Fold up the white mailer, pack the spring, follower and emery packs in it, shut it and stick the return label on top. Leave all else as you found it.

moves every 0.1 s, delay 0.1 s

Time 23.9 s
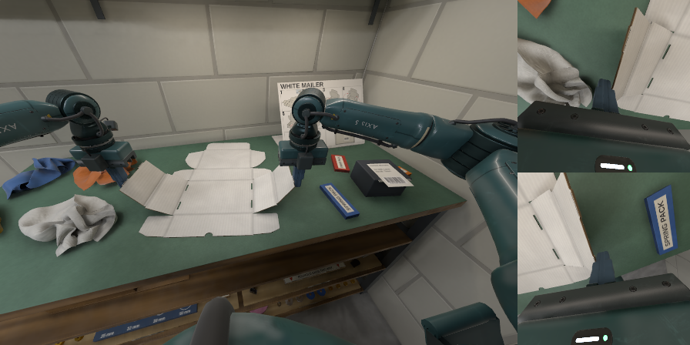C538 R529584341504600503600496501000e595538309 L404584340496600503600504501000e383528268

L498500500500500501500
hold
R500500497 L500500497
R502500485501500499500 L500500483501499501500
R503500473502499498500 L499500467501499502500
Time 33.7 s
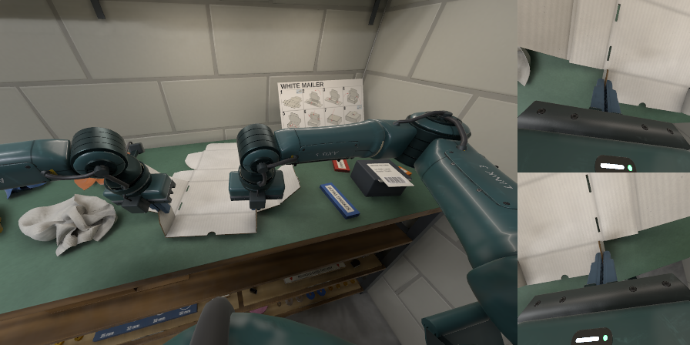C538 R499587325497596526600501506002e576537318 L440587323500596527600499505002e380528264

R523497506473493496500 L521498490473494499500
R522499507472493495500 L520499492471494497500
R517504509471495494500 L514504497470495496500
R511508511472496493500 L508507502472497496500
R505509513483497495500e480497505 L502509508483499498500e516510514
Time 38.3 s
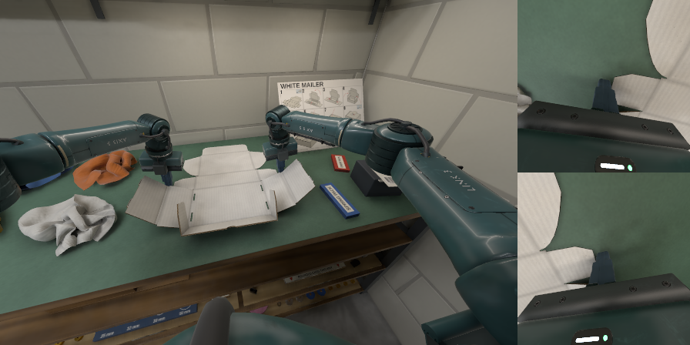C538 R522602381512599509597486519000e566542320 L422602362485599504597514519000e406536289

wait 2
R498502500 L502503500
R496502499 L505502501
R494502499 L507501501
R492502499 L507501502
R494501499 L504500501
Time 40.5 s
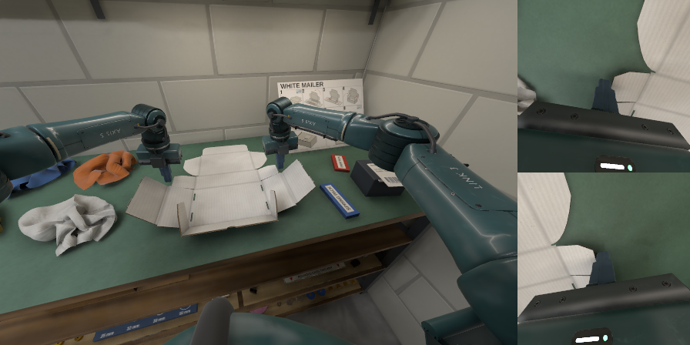C538 R521597380509599509597490520000e567540320 L422597362488599505597510520000e405535288

R497507499 L503507501
R494501498 L506501501
R492493498499500503500 L507493501500500497500
R491486499499500506500 L508486502501500494500e499492499
R488481498498500508500 L512481502502500491500
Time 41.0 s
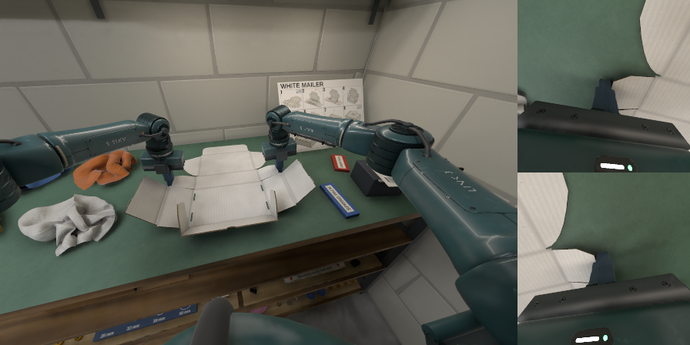C538 R519601380507599508598491520000e566542320 L424600362490599505598509520000e406536289

R484480497498500509500 L516479503502500490500
R480481496498500510500 L520481504502500490500
R478484495498500511500 L522484505502500490500
R475488495498500511500 L525487505502500489500
R473492495498500511500 L527491505502500489500
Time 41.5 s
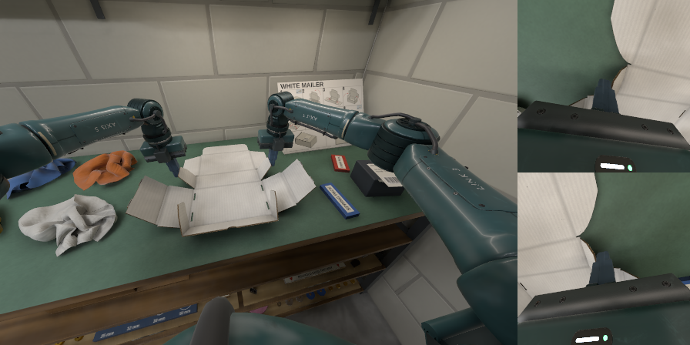C538 R510591378490599505598509520000e567540320 L433591364507599509598491520000e405533288

R473497494498500510500 L527497505502500490500
R475502495498500509500 L526503505502500491500
R475508495 L525508505501500494500
R476514495 L524514505
R480518496 L521517504
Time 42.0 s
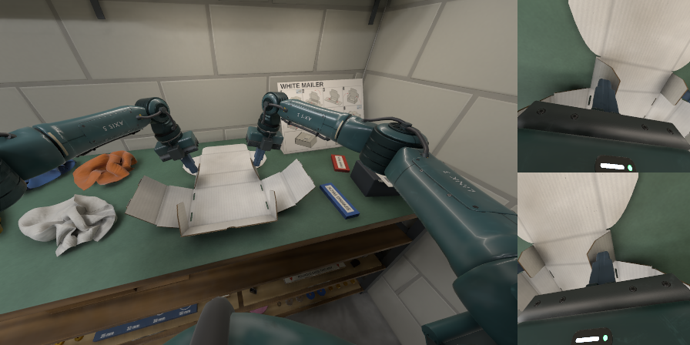C538 R496590376474597502595525519000e563543320 L447590367524596512595474519000e408536290

R485519497 L515518503
R490518498 L510518502
R494515499 L506515501
R498509500 L502509501
R501504500500500500534 L498504500500500500534
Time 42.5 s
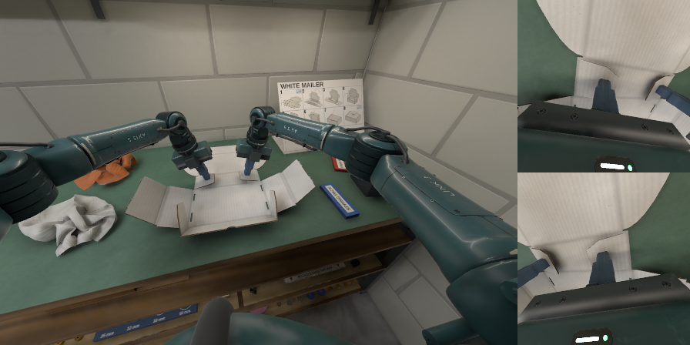C538 R489599374474597502595525519000e557547320 L455599368524596512595474519000e413541293

R510497502 L489496499500500501500
R520489504500500497500 L480488497499500503500
R520477505500500494500 L482476497498500506500
R514468504501500490500 L487469497497500509500
R511468503502500489500 L488469498497500511500
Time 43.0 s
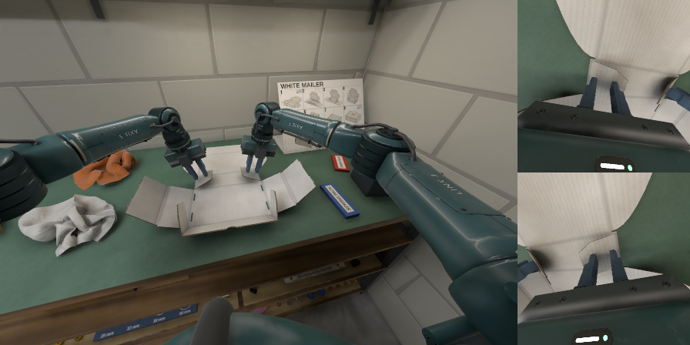C538 R495595375478597502596521519027e560544320 L449594367520597510596479519029e411538292

R512472503501500489500 L487473499497500511500
R510483503500500490500 L490483500497500510500
R506494502500500492496 L493494500497501508496
R503505502500500494500 L496506500498501505500
R501512501500500497490 L499512500499500502490
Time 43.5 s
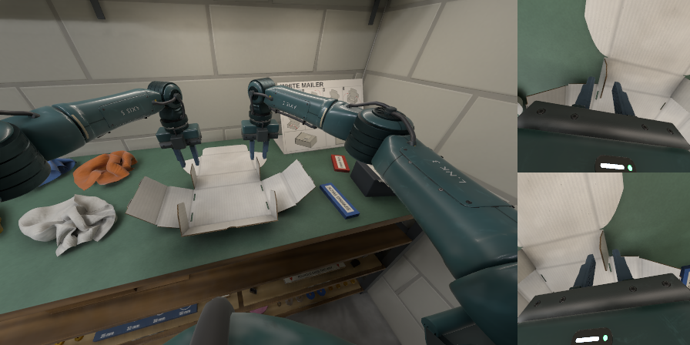C538 R500583377496600503598503520030e553535320 L443583367502600505598497520030e418530293

R500515500 L500515500499500501500
R500514500500500499500 L500514501
R500509500 L500508501
L500503500
hold
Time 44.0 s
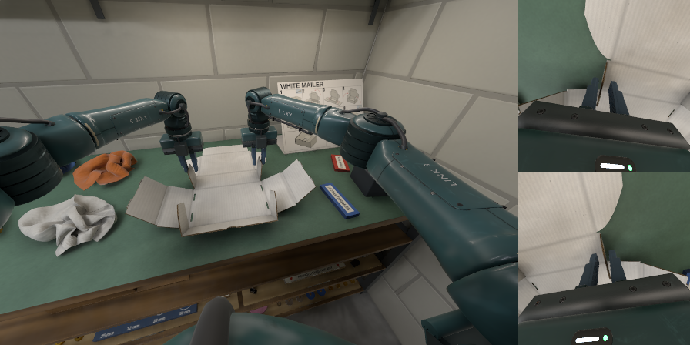C538 R500589377500600503598500520020e552538320 L443589367499600504598500519020e419533294

R500500500500500500480 L500500500500500500480
L500500500
hold
hold
hold
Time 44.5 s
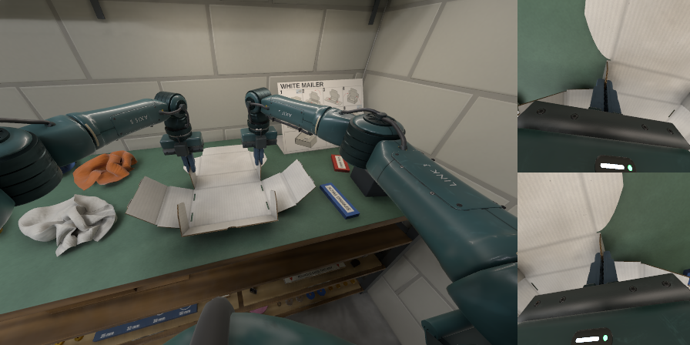C538 R500590377500600503598500520003e552538320 L443589367500600504598500519002e419533294

hold
hold
R501497497509500499500e519493500 L501498496507499505500
R500495493518500498500 L503495493515499509500e474480486
R501495489523501498500 L504495489520499511500
R501495488525501498500 L504496487522499511500
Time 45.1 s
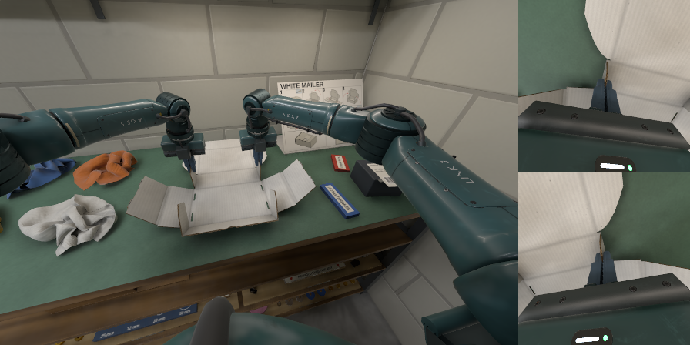C538 R500588375501598520598495518002e559536320 L444587365491598519598505521002e413529291

R502496486526501499500 L504497486524498510500
R502498486527501501500 L503498485525498509500
R503500485528501504500 L503500484526499508500
R504501485527500505500 L502502484526500506500
R503502490516500503500 L502502489515500503500
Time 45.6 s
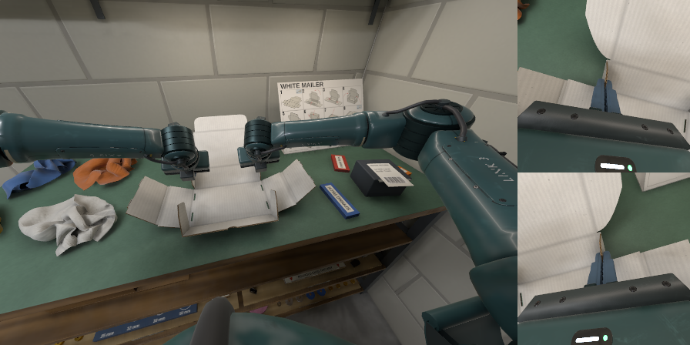C538 R500586367499575566599491512002e573532318 L446585358475575562596510527002e403520284

R501502497505500500500 L500503495504500501500
hold
hold
R502506494495501500505 L501507493494499498505
R503510488488502500500 L502511487488498495500
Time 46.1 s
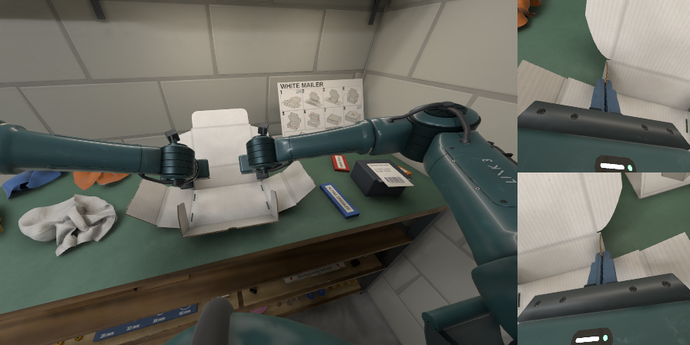C538 R501586365498569572599491511002e576533317 L447585356474569568596509528002e401520283

R504515483481503499500 L503516482481496493500
R505520480474503499505 L503521479476496491505
R506524478468502500500 L503525477470499488505
R507527478463499500505 L501527476466501485500
R508528480460495498500 L500527479464504486500
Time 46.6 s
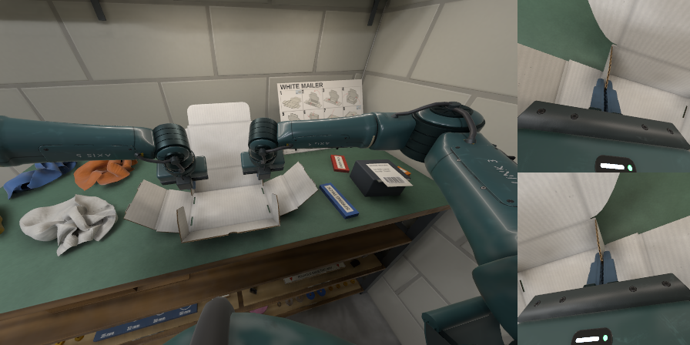C538 R503590357499591542599496511002e576533318 L448590347485591538596505528002e400520282

R509526482464493497500 L499525481465507488500
R506521488481495499500 L499520487483505494500
R504516493500498500500 L499516493502501500500
R502512497511500501500 L499512497511499502500
R501510498512500502500 L499509498512500502500
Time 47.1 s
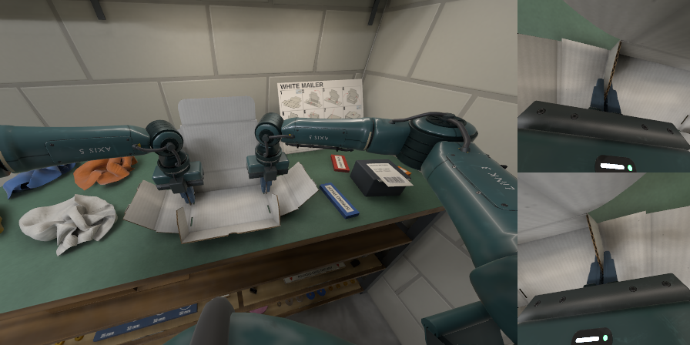C538 R505597350497599515598500520003e578537318 L448597340497599515598500520003e397527282

R501507499507500501500 L500506499507500501500
hold
L500502500
hold
R500503500499500499512
R500502500 L500504500
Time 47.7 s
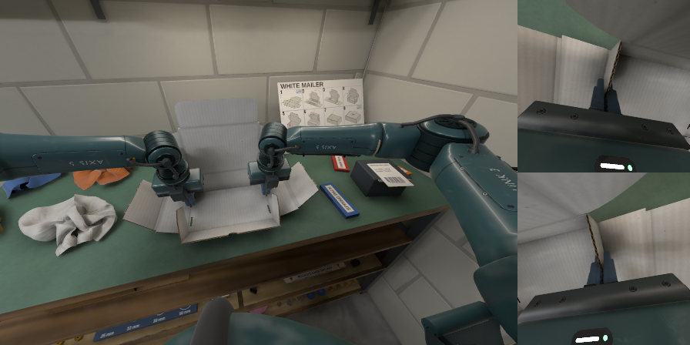C538 R506598349495597524598500520002e581538316 L448598339495597524598500519002e395526280

R500498500 L500506500
R500485499 L500507500
R500474499
R500466498
R500463496499503501530 L499506500
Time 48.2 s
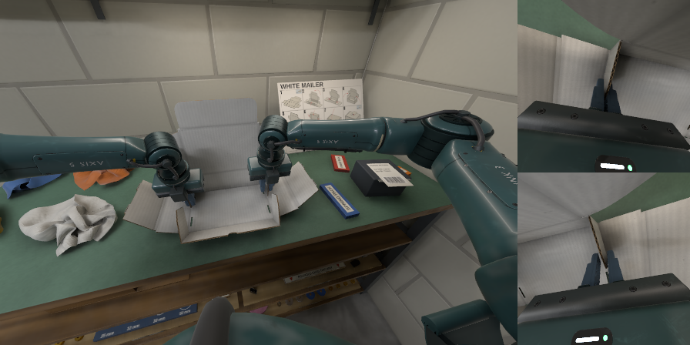C538 R506593349496597524598500520014e581535316 L448598339495597525598500520002e395526280

R502468490498518504500
R504475486496534507500e504485496
R504483486495539507500
R504490487495537507500
R503494488495535507500
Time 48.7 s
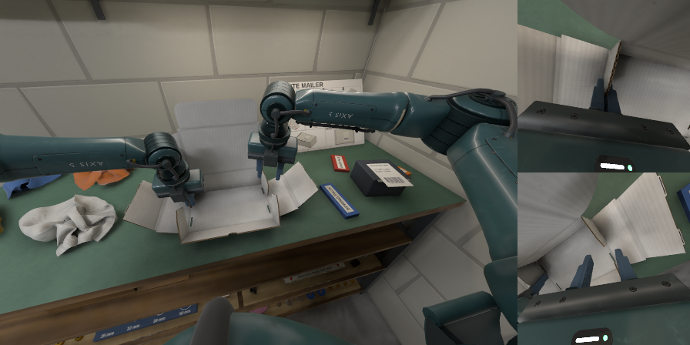C538 R507577343496598521598508479044e583528314 L448599339495597525598500519002e395526280

R503495488495536507500
R504497485495542509500
R505498482494549510500e512497494
R504499483494547509500
R503500486495539507500
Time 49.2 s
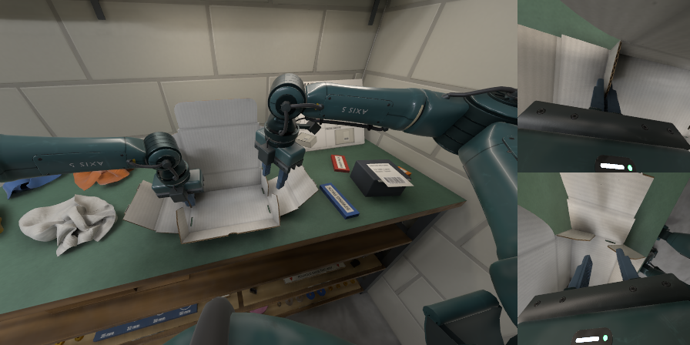C538 R510574335494599515554516417044e587526312 L448598339495597525598500519002e395526280

R501501493497522505500
hold
hold
hold
hold
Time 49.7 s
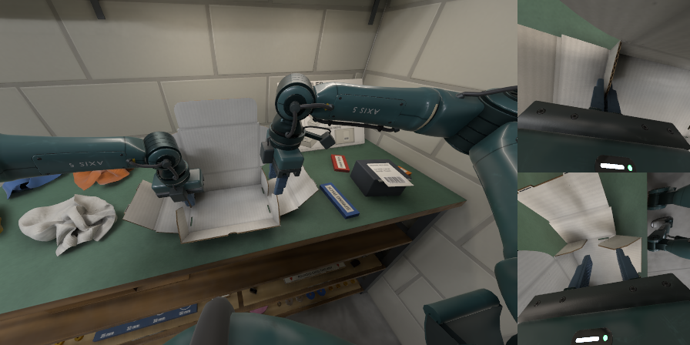C538 R511574331492599513519514403044e589526311 L448598339495597525598500519002e395526280

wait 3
R500510501
R501517502500501499500
R501515503
R499508504
R498505508
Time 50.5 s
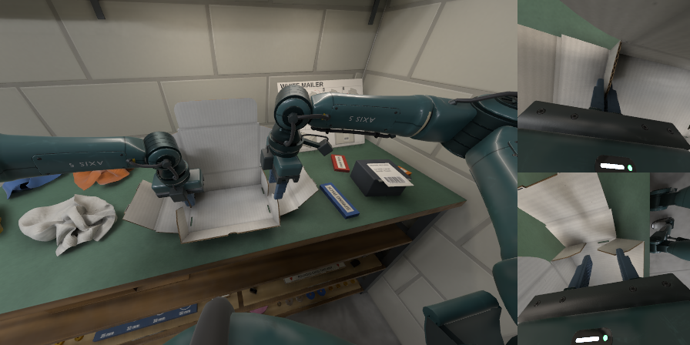C538 R511579332493599513519514403044e589528311 L448598339495597525598500519002e395526280

R497506513
R497508518
R496509521
R496511522
R496513522
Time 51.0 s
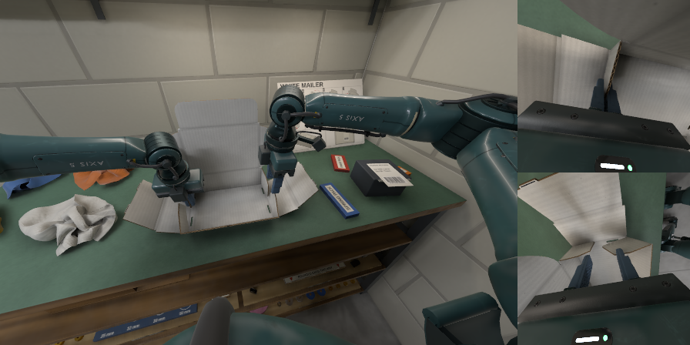C538 R509580339493599512519514403044e586529313 L448598339495597525598500519002e395526280

R496515520
R497516516
R498514511
R499512506
hold
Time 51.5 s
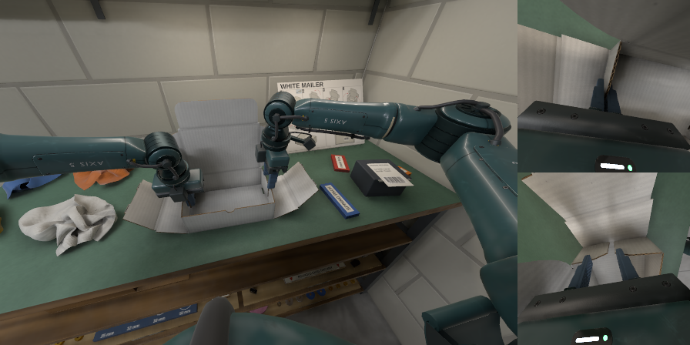C538 R507585348492599513518514403044e583532315 L448598339495597525598500519002e395526280

hold
L500504500499500499512
L499500500
L500483501
L500464501
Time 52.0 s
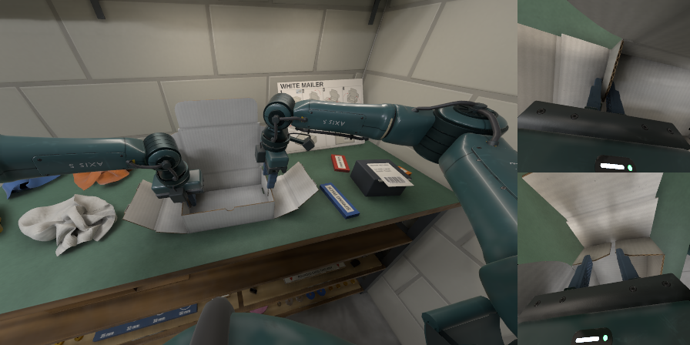C538 R507585349492599513519514403044e583533315 L448599339495597524598500519014e395526280

L500455501
L497456499499500500506e500479492
L481468494e488485483
L462481488500500498500e473497471
L444491483500500496500e461507458
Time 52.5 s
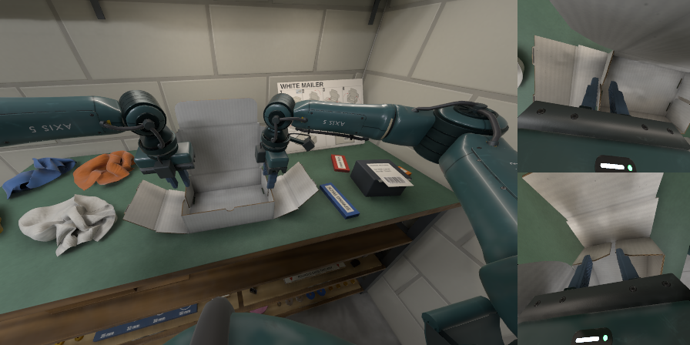C538 R507586349492599513519515403044e582533315 L445578338496597524598500519020e392518275

L434495481499500497500e460513452
L437501485500500500500e470513459
L449509491501500503500e481512471
L470519497500500504500e491509487
L488526499499500503500
